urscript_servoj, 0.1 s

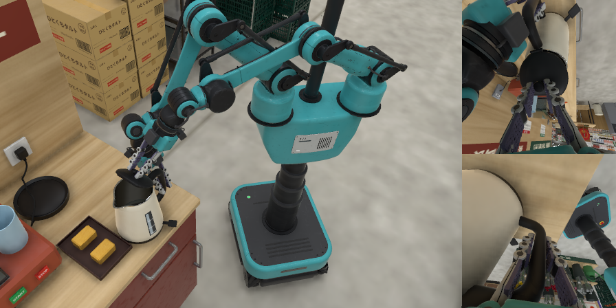R joints 76 48 155 17 102 -119, 212 -599 940, 22 27 -94, -71 71 4, 22. L joints -73 62 104 3 54 21, 280 -670 1125, 13 -57 -81, 80 55 -25, 22. Torso joints 298. Camera 1025 -594 1987, -65 18 -74, 20 98 6
servoj([1.3202, 0.8460, 2.7094, 0.2924, 1.7784, -2.0695]) # right
rq_move(206) # right
servoj([-1.2735, 1.0793, 1.8078, 0.0492, 0.9417, 0.3649]) # left
rq_move(207) # left
set_torso([0.298])

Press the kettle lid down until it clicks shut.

servoj([1.3245, 0.8398, 2.7192, 0.2999, 1.7614, -2.0821]) # right
rq_move(255) # right
servoj([-1.2502, 1.1461, 1.8214, 0.1018, 0.9049, 0.1241]) # left
rq_move(227) # left
